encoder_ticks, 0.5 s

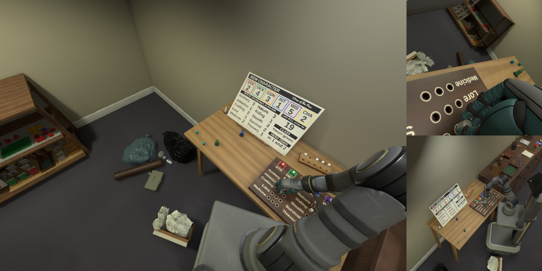R joints 33 30 -3 125 -136 -53 29, 323 -83 795, -1 0 -100, 17 98 -1, 6, tips 14 28 105, 21 47 106, 5 46 105. Torso joints 519. Base. Camera 10 181 1483, 58 19 -80, 31 -95 0
2428,2387,2018,3471,496,1444,2376,6,14,28,105,21,47,106,5,46,105,519,0,0,2048

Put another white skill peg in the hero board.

2430,2404,2019,3466,502,1451,2366,4,14,28,105,21,47,106,5,46,105,519,0,0,2048
